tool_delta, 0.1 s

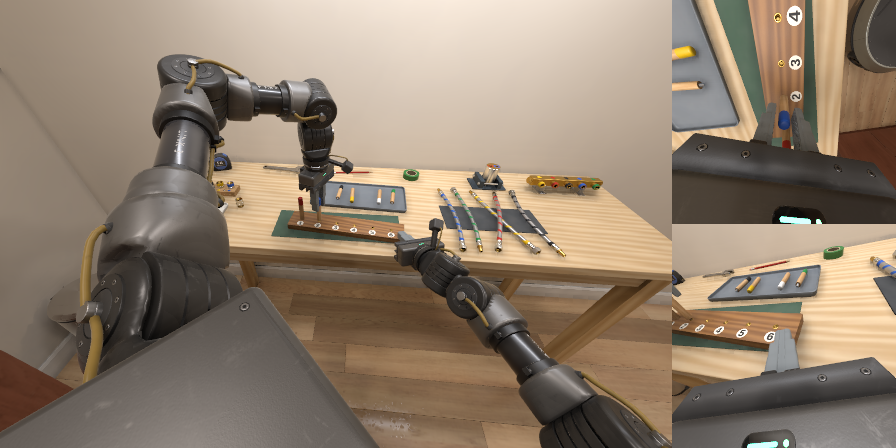R 187 501 537, -20 33 92, 98 0 21, 0. L -51 450 619, 0 100 -1, -47 0 -88, 23. Camera 534, 0 65 76, 100 0 0

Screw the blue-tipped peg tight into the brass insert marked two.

R493501502500498500500 L499499501500499444500
